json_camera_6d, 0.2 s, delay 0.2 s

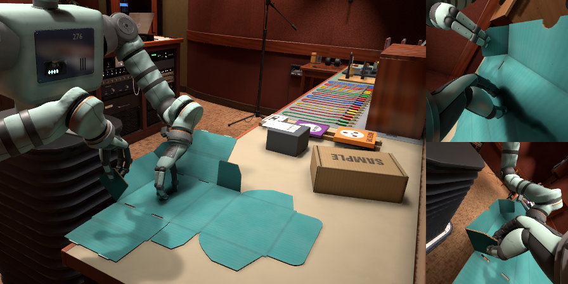R -224 74 827, -5 93 37, 50 -30 81, 10, tips 13 28 105, 17 50 105, 4 50 105. L -108 121 894, 11 96 27, 47 -28 84, 33, tips 10 -25 105, 16 -72 107, 4 -68 105. Base. Camera 1278, 4 -93 -36
{"right": {"position": [-0.224, 0.074, 0.827], "rotation": [-0.864, -0.229, 0.448, 0.500, -0.296, 0.814], "gripper": 0.010, "thumb": [0.013, 0.028, 0.105], "index": [0.017, 0.050, 0.105], "middle": [0.004, 0.050, 0.105]}, "left": {"position": [-0.108, 0.121, 0.894], "rotation": [-0.876, -0.037, 0.480, 0.470, -0.284, 0.836], "gripper": 0.033, "thumb": [0.010, -0.025, 0.105], "index": [0.016, -0.072, 0.107], "middle": [0.004, -0.068, 0.105]}, "base": [0.000, 0.000, 0.000]}

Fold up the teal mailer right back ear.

{"right": {"position": [-0.216, 0.045, 0.808], "rotation": [-0.869, -0.228, 0.440, 0.494, -0.329, 0.805], "gripper": 0.040, "thumb": [0.013, 0.014, 0.105], "index": [0.017, 0.065, 0.105], "middle": [0.003, 0.065, 0.105]}, "left": {"position": [-0.111, 0.110, 0.898], "rotation": [-0.964, -0.002, 0.268, 0.254, -0.324, 0.911], "gripper": 0.050, "thumb": [0.013, -0.005, 0.105], "index": [0.018, -0.072, 0.105], "middle": [0.004, -0.073, 0.105]}, "base": [0.000, 0.000, 0.000]}
